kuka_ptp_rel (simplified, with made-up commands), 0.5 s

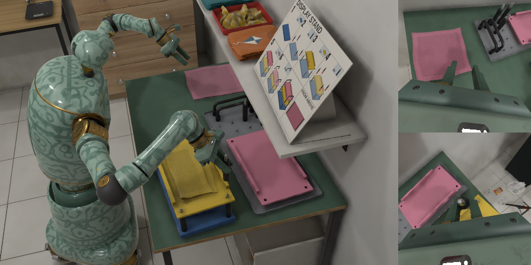R joints 151 80 -108 111 -141 105 -157, 573 -483 232, 55 -28 -79, -47 -88 -1, 21. L joints 119 70 -82 127 100 -79 59, 575 242 187, 61 -27 -75, -42 -91 -1, 36. Torso joints 124. Base. Camera 347 -1391 1237, 12 73 -67, 97 -22 -7

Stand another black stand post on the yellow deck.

R: PTP_REL {A1 -0.56, A2 3.06, A3 0.34, A4 -2.18, A5 -1.38, A6 -0.93, A7 -3.05}
R: GRIP(0.0)
